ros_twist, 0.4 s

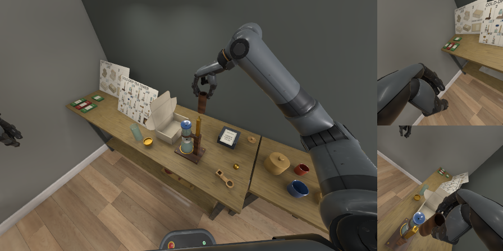R 575 -92 1211, -3 2 -100, 56 83 0, 28, tips 16 24 123, 26 69 125, 6 67 124, -14 43 56. L 443 595 1133, 1 0 -100, -77 -64 -1, 20, tips 17 -29 124, 25 -65 124, 6 -65 125, -13 -41 67. Base. Head -4 46. Camera 131 -5 1490, 69 -4 -72, -6 -100 0

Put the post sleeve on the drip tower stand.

right_twist: {linear: {x: -0.014, y: 0.009, z: -0.010}, angular: {x: 0.00, y: 0.01, z: 0.00}}
right_gripper: {position: 0.013}
right_thumb: {thumb_x: 0.000, thumb_y: 0.000, thumb_z: 0.000}
right_index: {index_x: 0.000, index_y: 0.000, index_z: 0.000}
right_middle: {middle_x: 0.000, middle_y: 0.000, middle_z: 0.000}
right_ring: {ring_x: 0.000, ring_y: 0.000, ring_z: 0.000}
left_twist: {linear: {x: 0.000, y: 0.000, z: 0.000}, angular: {x: 0.00, y: 0.00, z: 0.00}}
left_gripper: {position: 0.020}
left_thumb: {thumb_x: 0.000, thumb_y: 0.000, thumb_z: 0.000}
left_index: {index_x: 0.000, index_y: 0.000, index_z: 0.000}
left_middle: {middle_x: 0.000, middle_y: 0.000, middle_z: 0.000}
left_ring: {ring_x: 0.000, ring_y: 0.000, ring_z: 0.000}
cmd_vel: {linear: {x: 0.000, y: 0.000}, angular: {z: 0.000}}
head: {pan: 0.00, tilt: 0.00}
